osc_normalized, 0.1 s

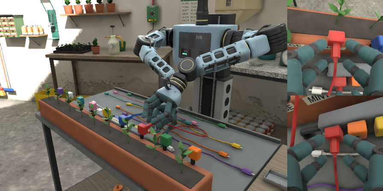R 571 168 60, 76 23 -61, 1 -94 -34, 25, tips 19 -22 131, 19 19 131, -19 21 131, -19 -21 131. L 651 206 140, 74 -11 -66, 1 -98 17, 25, tips 19 22 131, 19 -19 131, -19 -21 130, -19 21 130. Base. Camera 1146 689 478, -65 -68 -34, -72 70 -3

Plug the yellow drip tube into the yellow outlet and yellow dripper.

[-0.054, -0.013, 0.055, 0.000, 0.000, 0.000, 0.36, 0.000, 0.000, 0.000, 0.000, 0.000, 0.000, 0.000, -0.016, -0.003, 0.000, 0.014, -0.003, -0.053, 0.003, 0.037, 0.000, 0.000, 0.000, 0.36, 0.000, 0.000, 0.000, 0.000, 0.000, 0.000, 0.000, 0.012, 0.000, 0.000, -0.016, 0.003, 0.000, 0.000, 0.000]
